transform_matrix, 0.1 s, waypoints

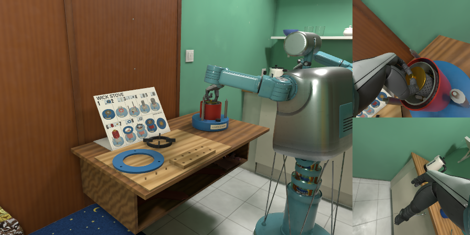R 424 -521 283, 0 0 -100, 88 -48 0, 96, tips 15 -12 123, 21 106 124, 4 106 125. L 602 160 168, 7 0 -100, -98 -19 -7, 4, tips 18 -33 107, 18 -58 108, 6 -44 63. Base. Camera -561 1283 538, 77 -56 -29, -58 -81 2
right matrix: 0.479 0.878 0.001 0.424 0.878 -0.479 0.000 -0.521 0.000 0.001 -1.000 0.283; gripper: 0.096; thumb: 0.015 -0.012 0.123; index: 0.021 0.106 0.124; middle: 0.004 0.106 0.125
left matrix: 0.189 -0.980 0.068 0.602 -0.982 -0.189 0.002 0.160 0.011 -0.067 -0.998 0.168; gripper: 0.004; thumb: 0.018 -0.033 0.107; index: 0.018 -0.058 0.108; middle: 0.006 -0.044 0.063
base: 0.000 0.000 0.000

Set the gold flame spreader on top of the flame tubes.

right matrix: 0.478 0.878 0.004 0.423 0.878 -0.478 0.000 -0.521 0.002 0.003 -1.000 0.283
left matrix: 0.189 -0.980 0.068 0.602 -0.982 -0.189 0.003 0.160 0.010 -0.067 -0.998 0.167; gripper: 0.000; thumb: 0.018 -0.035 0.106; index: 0.019 -0.055 0.106
